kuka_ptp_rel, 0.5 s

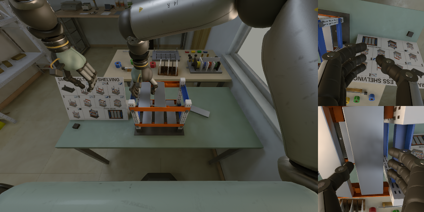R joints 127 -6 -120 82 -60 41 88, 529 77 1028, 0 1 -100, -2 100 1, 64, tips 0 -42 144, 23 40 147, 0 40 147, -23 40 147. L joints 152 43 -136 110 -79 39 57, 474 303 1120, 0 0 -100, -6 100 0, 17, tips 0 18 145, 23 -17 146, 0 -16 146, -23 -16 147. Torso joints 698. Base. Head 0 52. Camera 131 3 1418, 62 0 -79, 0 -100 0

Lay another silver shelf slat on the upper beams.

R: PTP_REL {A1 4.10, A2 4.12, A3 -1.66, A4 1.77, A5 -0.53, A6 3.44, A7 -9.52}
R: GRIP(102.5)
R: SET_thumb({thumb_x 0.0, thumb_y -14.3, thumb_z -2.1})
R: SET_index({index_x 0.0, index_y 6.9, index_z 0.1})
R: SET_middle({middle_x 0.0, middle_y 5.9, middle_z 0.1})
R: SET_ring({ring_x 0.0, ring_y 5.9, ring_z 0.1})
L: PTP_REL {A1 -0.24, A2 -0.32, A3 0.06, A4 -0.28, A5 0.09, A6 0.07, A7 0.04}
L: GRIP(16.1)
